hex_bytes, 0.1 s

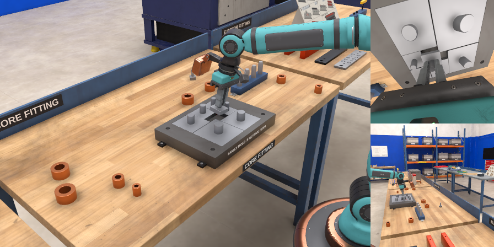R 111 659 1240, -17 98 -1, -66 -12 -74, 14. Camera 1619, -1 51 86, 100 2 0

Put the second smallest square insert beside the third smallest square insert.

7FD7FF807800800800FFF
